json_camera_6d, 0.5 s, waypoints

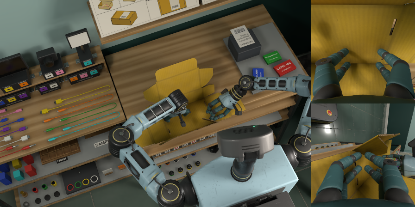R 251 50 1827, -64 62 46, -68 -17 -71, 6, tips 18 -11 131, 19 11 131, -19 11 131, -19 -11 131. L 89 47 1853, 0 27 96, -94 33 -9, 64, tips 19 40 131, 19 -40 131, -19 -40 131, -19 40 131. Base. Camera 2504, -8 -47 -88
{"right": {"position": [0.251, 0.050, 1.827], "rotation": [0.360, 0.768, -0.529, -0.678, -0.174, -0.714], "gripper": 0.006, "thumb": [0.018, -0.011, 0.131], "index": [0.019, 0.011, 0.131], "middle": [-0.019, 0.011, 0.131], "ring": [-0.019, -0.011, 0.131]}, "left": {"position": [0.089, 0.047, 1.853], "rotation": [0.340, 0.904, -0.259, -0.941, 0.327, -0.092], "gripper": 0.064, "thumb": [0.019, 0.040, 0.131], "index": [0.019, -0.040, 0.131], "middle": [-0.019, -0.040, 0.131], "ring": [-0.019, 0.040, 0.131]}, "base": [0.000, 0.000, 0.000]}

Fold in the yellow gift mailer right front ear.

{"right": {"position": [0.319, 0.015, 1.829], "rotation": [0.333, 0.823, -0.460, -0.639, -0.162, -0.752], "gripper": 0.006, "thumb": [0.018, -0.011, 0.131], "index": [0.019, 0.011, 0.131], "middle": [-0.019, 0.010, 0.131], "ring": [-0.019, -0.011, 0.131]}, "left": {"position": [0.088, 0.050, 1.861], "rotation": [0.341, 0.906, -0.252, -0.940, 0.328, -0.092], "gripper": 0.049, "thumb": [0.019, 0.037, 0.131], "index": [0.019, -0.037, 0.132], "middle": [-0.019, -0.040, 0.131], "ring": [-0.019, 0.040, 0.131]}, "base": [0.000, 0.000, 0.000]}
